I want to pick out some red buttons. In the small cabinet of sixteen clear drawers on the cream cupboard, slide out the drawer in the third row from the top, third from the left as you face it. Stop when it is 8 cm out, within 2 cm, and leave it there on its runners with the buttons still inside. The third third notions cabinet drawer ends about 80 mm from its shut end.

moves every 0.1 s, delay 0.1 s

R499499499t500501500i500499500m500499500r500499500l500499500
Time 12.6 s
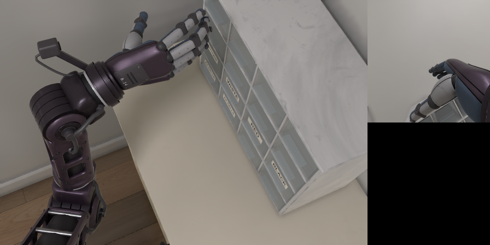C566 R496616344543509590583456465081t513490603i518589604m503590605r489590602l476588586e450688294

R499501499500501501500t500512501i500488501m500488500r500488500l500491504
R500504498500502504500t500512501i500486501
R502508497501503508500t500514500i500487500m500488500r500489500l500492504
R504512495501506512500t500512500i500489500m500488500r500489500l501485503
R505516494502508515500t500513500i500488500m500488500r500488500l501483502
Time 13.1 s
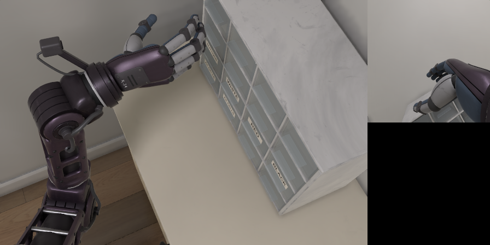C566 R497620343546513588585466460053t513506604i518571605m503574605r490574602l477575591e445687295

R505517494503509517500t500513500i500488500m500488500r500488500e467490507
R505518494503509517500t500512500i500488500m500488500r500488500l500490500e464487507
R504518494503509516500t500510500i500495500m500489500r500489500l500496500e468486507
R504518494504510516500t500503500i500495500m500494500r500494500l500496500e479489506
R505518494504510516500t500503500m500497500r500496500e488490506
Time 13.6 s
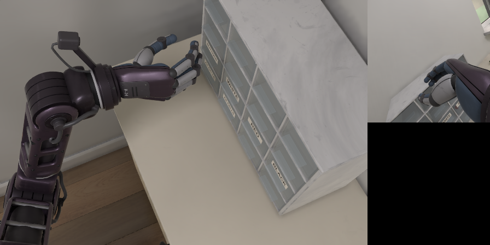C566 R500630340555522581583494445022t513522605i518557605m503556606r490557602l477559592e430682298

R505518493505511516500t501508498i500493499m500497499e496493505
R505518493506511516500t500500499i500499500m500499500r500499500e497494505
R505518493506511515500t500499500e492491506
R504518493506511514500e485487506
R504518493507511514500e483485507
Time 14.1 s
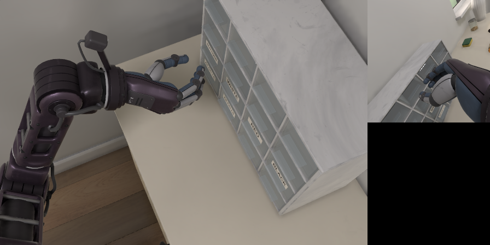C566 R503639337562530573571520432018t513524604i518554605m503555605r490555602l477557592e428679300

R504518494507511514500e484483508
R505518494508511514500e487483508
R505518493508511514500e489483508
R505518493508512513500e491483508
R505519493509512513500e493483508
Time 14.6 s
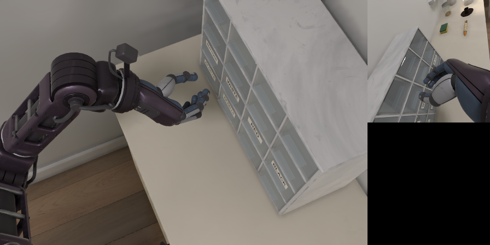C566 R506650334568537564545547424018t513524604i518554605m503555605r490555602l477557592e419669305

R505519493509512513500e496484508
R506519493509511513500e498485509
R507519493510511512500e500486509
R507519493511511511500e501487508
R507519493511511511500e503488508
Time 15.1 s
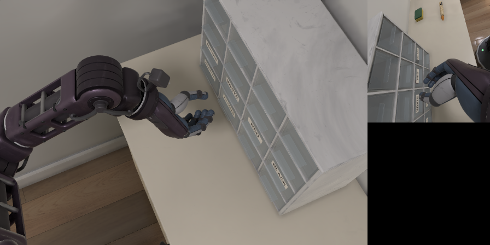C566 R510660331571541557520566428018t513524604i518554605m503555605r490555602l477557592e418663308

R507520494511511512500e506488509
R508520494511511512500e508489510
R508520494511511511500e509490509
R509520493512511511500e509487510
R510520493512511511500e510483512
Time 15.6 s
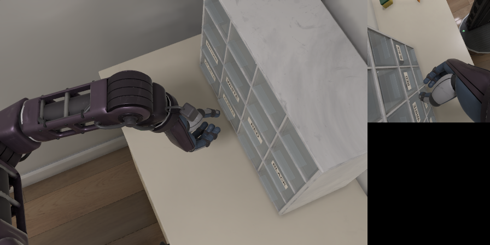C566 R515672327574545551489582444018t513524604i518554605m503555605r490555602l477557592e421656313

R511521494513510511500e512477514
R511521495513510510500e514473514
R511519495512509510500e517472514
R510517495511508509500e519474513
R507513496509506507500e517481509
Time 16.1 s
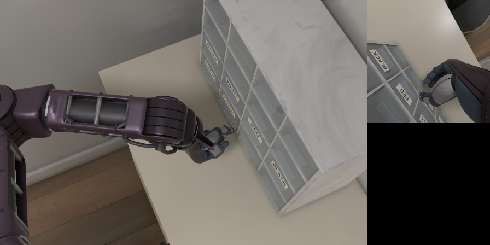C566 R520682325574547549467588465018t513524604i518554605m503555605r490555602l477557592e427645319

R505509497506503504500e513486506
R502504498503501502500e509492503
R500501499501501501500e503495502
Re500498501
hold
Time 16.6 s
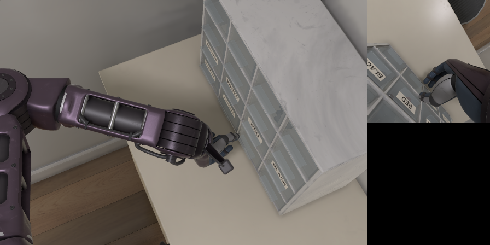C566 R522685324574547549461588474018t513524604i518554605m503555605r490555602l477557592e433638322

hold
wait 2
R499499498
hold
hold
R499499499500500499500
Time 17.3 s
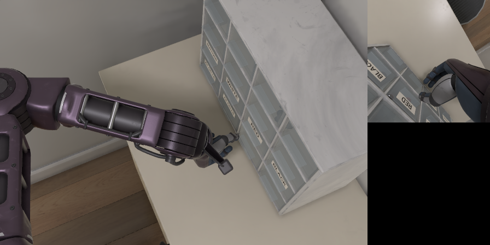C566 R522685324574547548461588474018t513524604i518554605m503555605r490555602l477557592e433638322

R501501500503500496500e499500499
R503502502505500492500e496498499
R507504503507500489500
R510505505508500488500
R512505505508500488500
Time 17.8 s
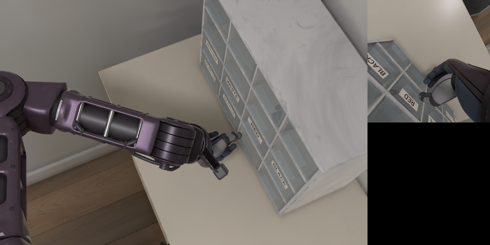C566 R525686325579534552472594481018t513524604i518554605m503555605r490555602l477557592e431639321

R512504506508500489500
R510502504506500492500
R508501503503500496500
R505500502
R503499501
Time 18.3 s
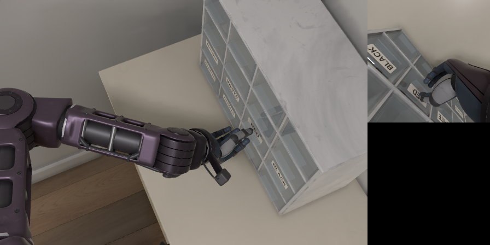C566 R531687328582518554485598490018t513524604i518554605m503555605r490555602l477557592e431649319

R501499500
hold
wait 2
Rt500504500i500494500m500495500r500494500l500495500
hold
Ri500494500m500494500r500494500l500494500
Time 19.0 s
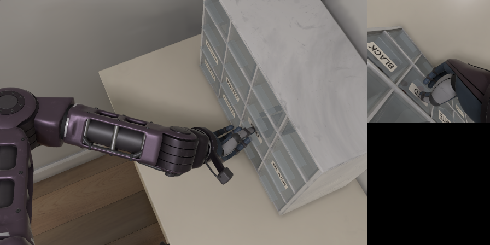C566 R531687329582518554485598490012t513526604i518550606m503551606r489551603l477554592e432648319

Rt500504501i500494500m500494500r500494500l500494500
Ri500494500m500494500r500494500l500494500
Rt500505500i500494499m500494499r500494499l500494500
Rt500507499i500496499
Rt500507499i500498499m500499499r500499500
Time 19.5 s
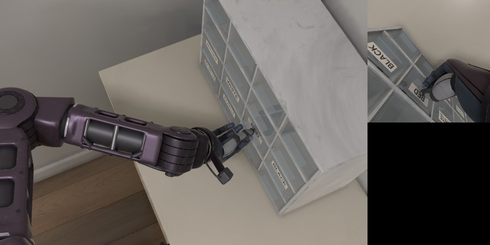C566 R531687329582518554485598490001t513531605i518544606m503544606r489544602l477546592e432648319

Rt501515495i499491497m500496498r501498499l500495500
R498499498t503528485i498483492m501491495r501495498
R495499497t506536476i497477487m501488493r501493497
R492499495t505535477r501494497
R488499493t505535478i497477488m500488493
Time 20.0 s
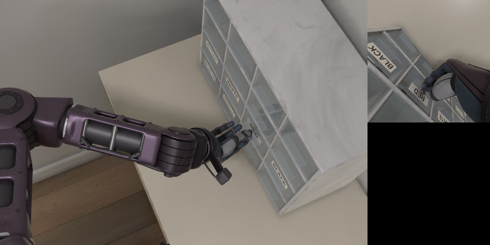C566 R530687328582518554485598490000t513534604i518543606m505544605r489542602l477540592e431648319

R484499491r501496498
R480499490r500497499
R478499489e482491496
R478499489e483484498
R479499490e484481499
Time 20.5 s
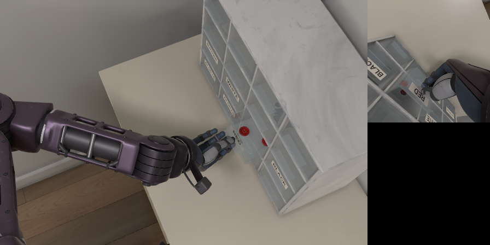C566 R520687324582518554485598490000t512534604i518543606m502544605r489542601l477540592e421645317

R482499491e487483499
R485499492e491486499
R490499494e494489500
R494499496e498491501
R497499498e500494501
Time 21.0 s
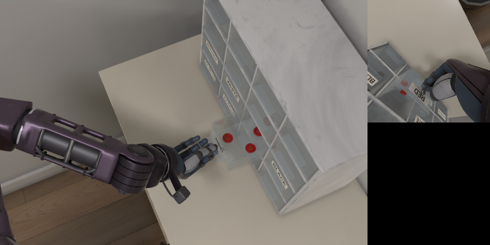C566 R513687321582518554485598490000t512534604i518543606m502544605r489542601l477540592e417640317

Re501496501
hold
hold
hold
R499499499500500501500t503519492i498488495m501494497r501498499e504495502
R498499498499500502500t500501500i500499500m500499500r500499500e505488504
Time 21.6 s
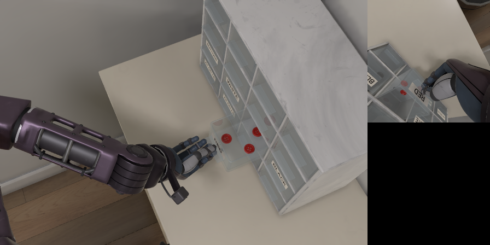C566 R513687321582518554485598490000t512534604i517543606m502544605r489542601l477540592e417637317

R498499498499500502500t500498500i501502500m500502500r500502500l500502500e507484505
R497499499499501502500t500496499i502504500m500504499r500504500l500504500e506484504
R498498499498501503500t501491499i501512500m500510499r499512500l500512500e507484504
R497498498498500503500t501478499i500521499m500519499r500525500l500523500e506483504
R496499497499500502500t500470500i500531499m501528500r500528501l500530499e505485503
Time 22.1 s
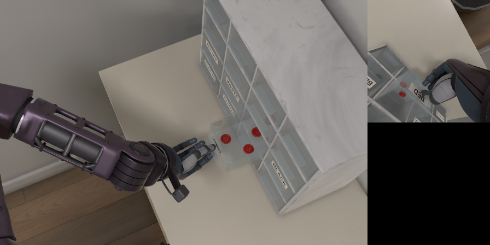C566 R512687320582523553481597487013t513526604i518552606m502552605r489550601l477548592e420631319

R493499496499500502500t500468499i500531499m501531501r501535501l499533494e501486501
R487495494498500503500t500478499i500521499m501523501r501523500l500519496e498478499
R482492492497500504500m501514500r500514499l501511496e499465498
R479484490496500506500i500504499l501505497e504446495
R479475490495500507500l500504498e512431488
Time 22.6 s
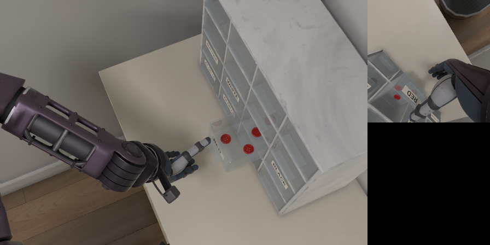C566 R506685318580530552475596484081t513490603i518587605m503588606r489589602l477585587e420619319

R483471492495500507500e516428482
R488472494496500507500
R493478496497500505500
R497486498
R499493499
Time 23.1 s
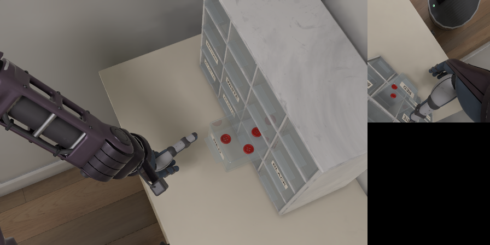C566 R499673315576542550465591477081t513489603i518589604m504589606r489590602l476588586e426588310

hold
hold
R499500499500500500500
hold
hold
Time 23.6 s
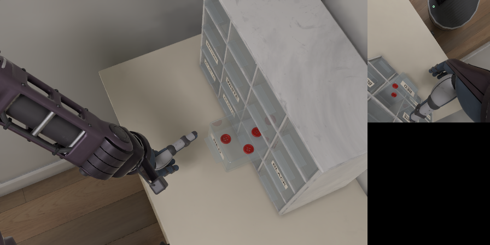C566 R499672315576542550465591477081t513489603i518589604m504589606r489590602l476588586e426585309

hold
hold
hold
hold
hold
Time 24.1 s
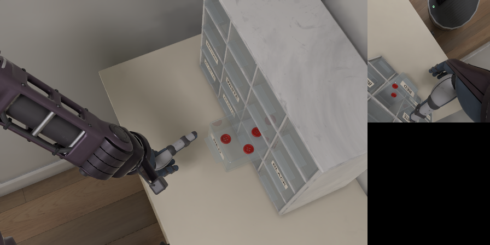C566 R499672315576542550465591477081t513489603i518589604m504589606r489590602l476588586e426585309

done
